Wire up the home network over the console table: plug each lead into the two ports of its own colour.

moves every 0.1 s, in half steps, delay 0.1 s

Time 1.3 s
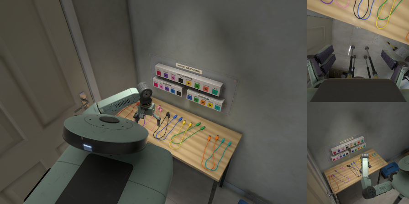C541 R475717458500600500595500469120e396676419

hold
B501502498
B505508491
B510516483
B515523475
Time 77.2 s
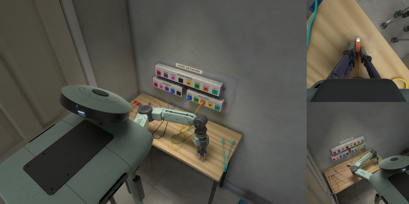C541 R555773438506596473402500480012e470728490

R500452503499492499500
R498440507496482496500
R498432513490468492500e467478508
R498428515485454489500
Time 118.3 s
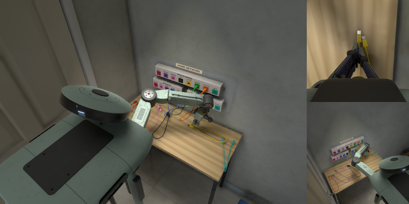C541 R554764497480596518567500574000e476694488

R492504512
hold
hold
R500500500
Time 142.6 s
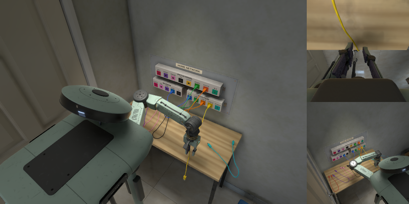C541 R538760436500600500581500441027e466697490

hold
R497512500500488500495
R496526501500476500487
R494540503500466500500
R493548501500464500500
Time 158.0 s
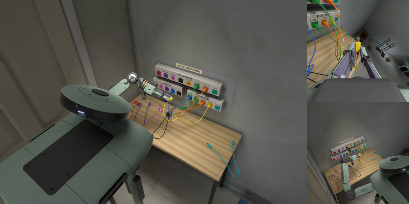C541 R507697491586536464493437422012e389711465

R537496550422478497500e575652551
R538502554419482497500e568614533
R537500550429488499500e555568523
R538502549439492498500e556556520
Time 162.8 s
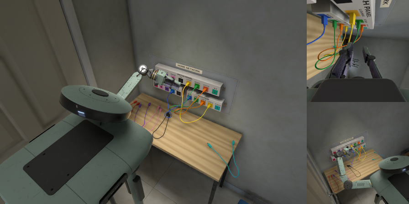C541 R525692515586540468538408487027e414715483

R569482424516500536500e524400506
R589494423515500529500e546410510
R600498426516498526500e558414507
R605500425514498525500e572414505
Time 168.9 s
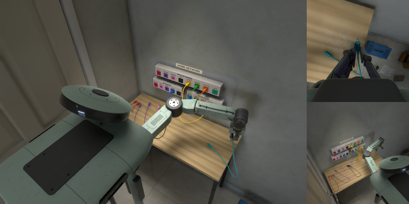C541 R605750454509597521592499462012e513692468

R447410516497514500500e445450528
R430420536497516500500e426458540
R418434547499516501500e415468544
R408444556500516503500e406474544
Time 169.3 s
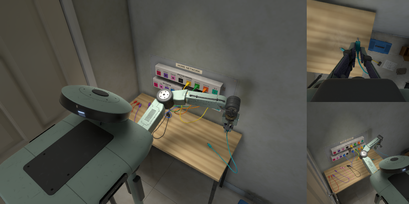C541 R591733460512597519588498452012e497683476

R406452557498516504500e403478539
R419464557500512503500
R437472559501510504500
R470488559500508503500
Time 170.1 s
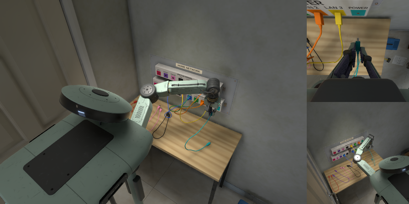C541 R577726485512598517581501441012e481682483

R533516546
R524512532
R513506518
R507502507
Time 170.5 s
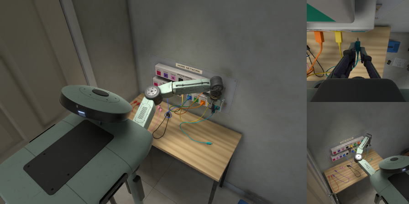C541 R582729492512598517581500441012e485685482

hold
hold
hold
hold
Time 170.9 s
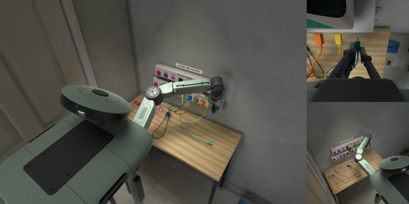C541 R582729493512598517581500441012e486685482

R505500506
R508500512
R511500515
R509500513
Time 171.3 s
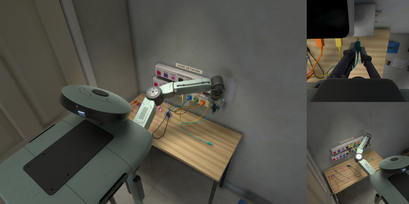C541 R584729495512598517581500441012e488686482

R507500507
hold
R503500503500500497500
hold
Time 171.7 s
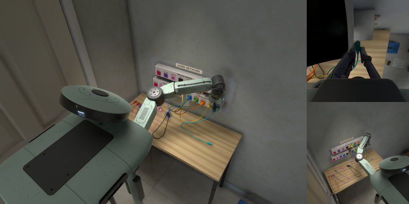C541 R584728495512598517581500442012e488686481

hold
R503502506503500497500
R505502509
hold
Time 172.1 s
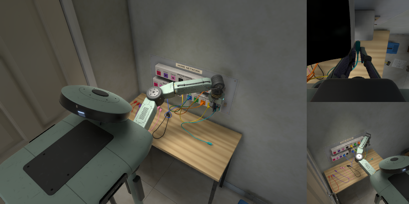C541 R584729495513598517581500441012e488686481

R504502507501498499500
hold
hold
R504500507501500499500
hold
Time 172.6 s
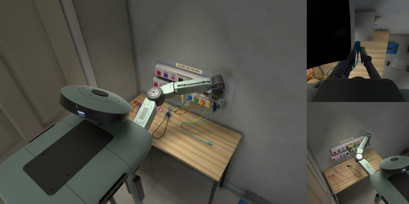C541 R584729496513598517581500442012e488686481

R507500510
R509502516
R510502520504498496500
R509502519
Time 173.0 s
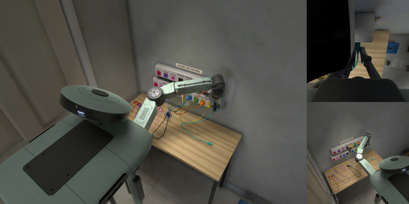C541 R585728496512598517581500442012e489686481

R508502517
hold
hold
R502500509503500497500
R500500500500500500515e496492498
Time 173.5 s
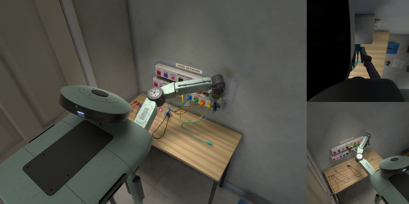C541 R585729497512598517581500442012e489687481

R499500499
hold
hold
R500498500
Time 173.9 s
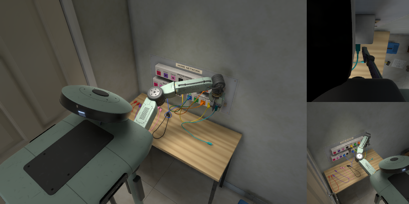C541 R585729497512598517581500442027e489686481

R497494497
R495486491
R489474485
R485462481
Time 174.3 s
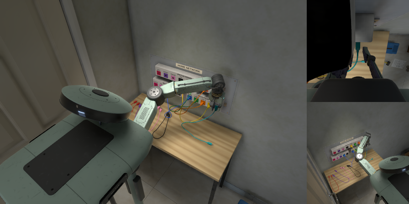C541 R584726495512598517581500442027e488684481

R482450474
R479438465500500500473
R477428459e486458488
R474422456e485452484
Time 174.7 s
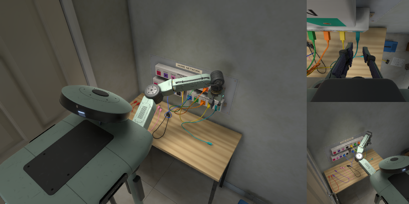C541 R580715489513598517581500442026e485677479

R476416452499502501500e488454481
R476420446499506501500e493458480
R478438436501516504500
R481468434503530506500
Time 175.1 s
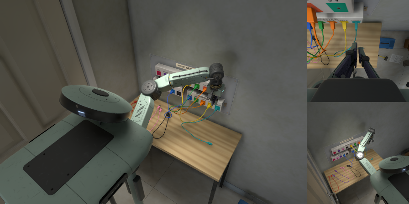C541 R575697478513598517579500439000e482668475

R488512438502546509500
R491556451505560512500e496526517
R496592471508568512500e494542527
R499614487508572512500e494560532
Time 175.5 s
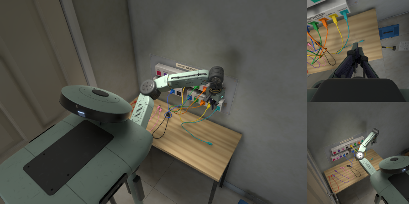C541 R572703466513598516551508414000e481673479

R502624496504572510500e494572535
R500626497498572510500e493580534
R499624499490572507500e487588533
R499624499486570505500e486594529
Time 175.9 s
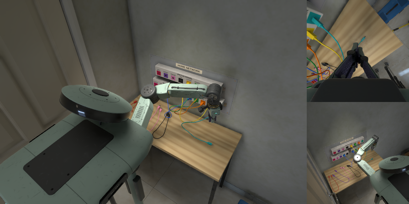C541 R572730464513599511498511401000e479690486

R499616499484564501500e483592523
R499612499487556498500e485584516
R497598500492542497500e485568511
R496582501496530498500
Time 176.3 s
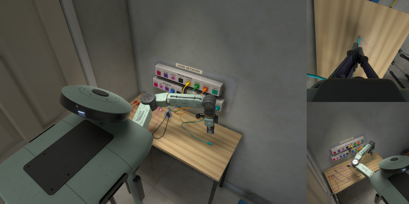C541 R572755464513599494455501411000e476708490

R496552504499514499500
R497530503499504499527
R499514501
hold
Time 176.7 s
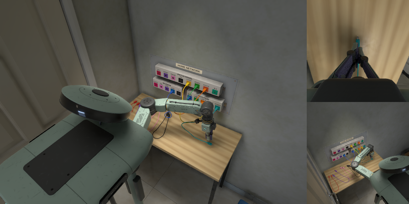C541 R571765464514599491446500416001e475714490

hold
hold
hold
hold
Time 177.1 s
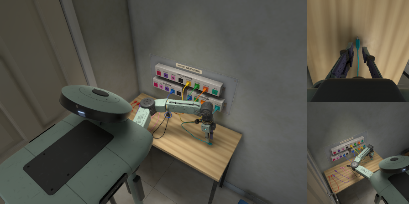C541 R571765465514599491446500416027e475714490

hold
R501510499500500500497
R501522499
R501530499
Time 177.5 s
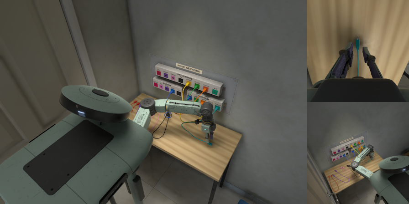C541 R571768464514599491446500416024e475715490

R500532500
R500528500
R500518500e500500500
R500508500e500498500
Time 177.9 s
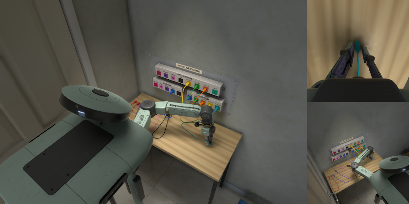C541 R571773464514599491446500416024e475717490

Re500498500
hold
R500500500500498500476
hold
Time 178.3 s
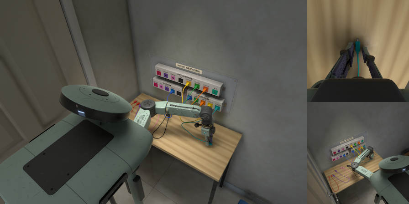C541 R571774464514599491447500415024e475717490

hold
hold
hold
hold
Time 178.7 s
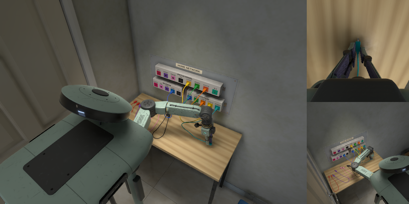C541 R571774464514599491447500415012e475717490

hold
hold
hold
hold
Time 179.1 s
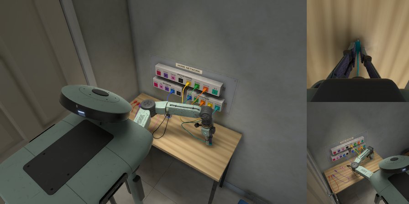C541 R571774464514599491447500415012e475717490

R500492500
R499480499
R497464497
R495450494501498501500
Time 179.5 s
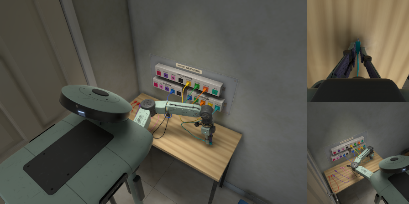C541 R571769464514599492447500415012e475715490

R481444479501492501500
R462446464500484503500e481464503
R439456447500474503500e463464506
R420462435498466504500e453470507
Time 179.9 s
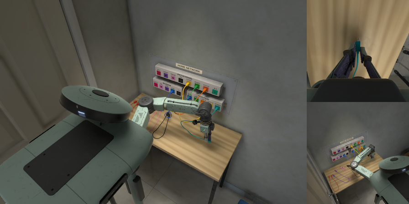C541 R565759459514599494455500411012e473710491

R411460434501460504500e450470507
R411454443501458504500e457460501
R428436465505458503500e466442495
R446412484510456502500e477424489
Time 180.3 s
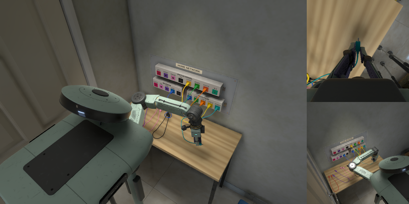C541 R545747445513599501487503401012e461699491

R466390501513456499500e488412481
R481376509513456499500e496406474
R490370509509456498500e496408469
R494366508506456495500e495412464
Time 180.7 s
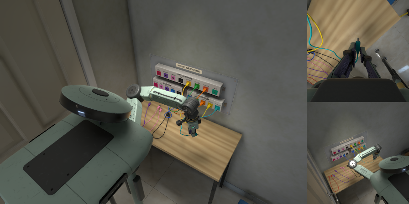C541 R540722446512598514520511403012e458680486

R498372510500458494500e495428467
R505380517495458494500e496438469
R521404535492458494500
R537432556490460495500
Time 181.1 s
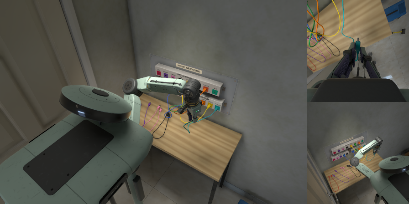C541 R541697450512598515549508413012e458666480

R557462581492458497500
R570486596493458495500e537492491
R574500600496462496500e544498492
R570504599497468497500e551504494
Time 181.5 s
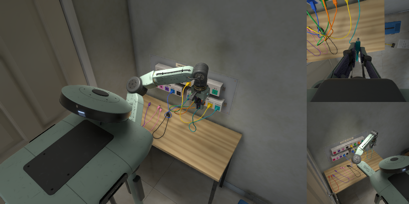C541 R553692466510599512571502429012e463664478

R566510591500476497500e554510494
R559516581500484497500e550514496
R553520574
R546522566503498497500
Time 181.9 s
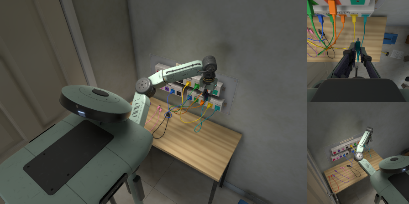C541 R567694486508599512581500442012e478667476

R539522556
R536518549501500499500
R526514535
R516510524
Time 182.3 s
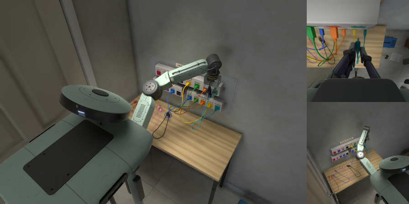C541 R574698496509599512582500442012e485670476

R508504512
hold
hold
hold
R501502501
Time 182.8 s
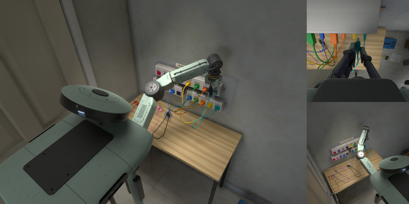C541 R575699498509599513581500442012e487672476

R504502507500498500500
R508502512
R512500513500498500500
R511500512
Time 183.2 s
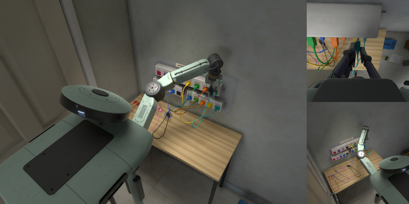C541 R577699500509599513582500443012e489672475

R505500509
hold
hold
R504500504
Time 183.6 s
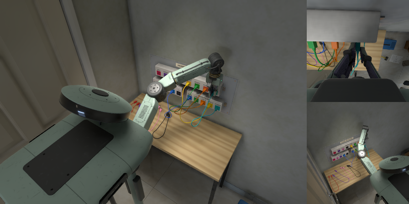C541 R577699501509599513582500443012e490672474

R505500509
R508502512e505494493
R508502515503498497500e502494496
R509504516504498496500
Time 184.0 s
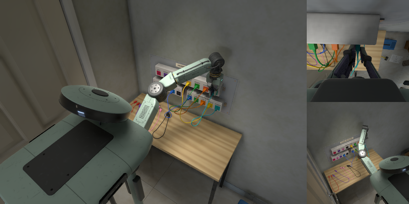C541 R578699502509599512582500443012e492672473

R508504517
hold
hold
R504502507503500497500
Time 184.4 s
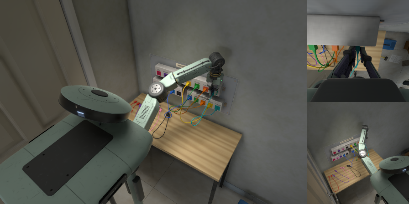C541 R578699502508599512582500443012e493672473

R500500500501500499515
R499500499500500500500
hold
hold
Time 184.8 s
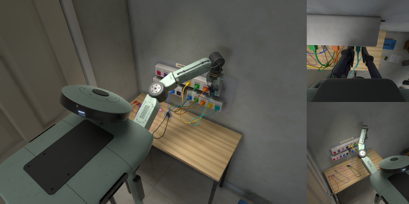C541 R578699502508599511583500444027e492672473

R500498500
R497494497
R495486491
R489474485
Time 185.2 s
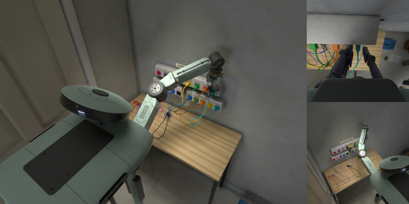C541 R578697501508599512583500444027e492671473

R485464481
R474460475
R461462468500500500473
R444470464e437474511
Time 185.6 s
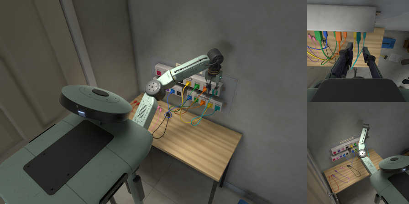C541 R572689495509599512582500443027e486667473

R429482469e421478514
R414494485500500500500e408488521
R403502506500498500500
R398506533501498499500
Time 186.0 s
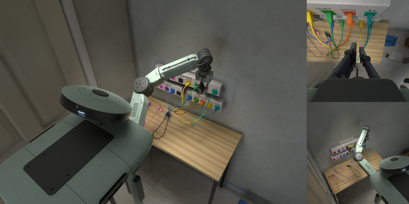C541 R554687492509599514583500444000e467664477

R398508554501498499500e400514517
R396510569501496499500e400516512
R397510574503496497500e408520508
R397512577e412526504
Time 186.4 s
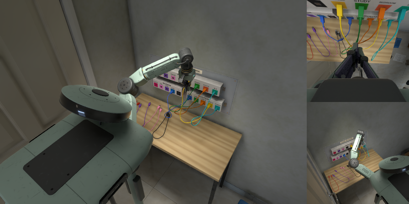C541 R532689505512598516584499446000e445668480

R398514575501498499500e419526500
R403524571500496500500e425528497
R404538570500496500500e428536498
R413558565e434542498
